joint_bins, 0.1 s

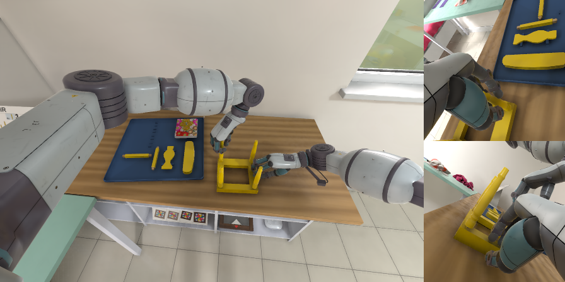R joints 80 53 -91 85 -20 51 69, 632 -153 35, 0 57 -82, -2 82 57, 19, tips 21 38 153, 30 77 154, 6 79 155. L joints 103 16 -98 79 93 -105 -160, 700 10 126, 12 -11 -99, 70 -69 17, 10, tips 25 -44 152, 37 -80 155, 7 -70 152. Torso joints 496. Base. Head 6 46. Camera 184 8 685, 69 7 -72, 10 -99 0

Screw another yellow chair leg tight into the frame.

128 128 128 128 128 128 128 9 128 128 128 128 128 128 128 128 128 128 128 128 128 128 128 128 59 128 128 128 128 127 128 128 126 129 128 128 128 128 128 128
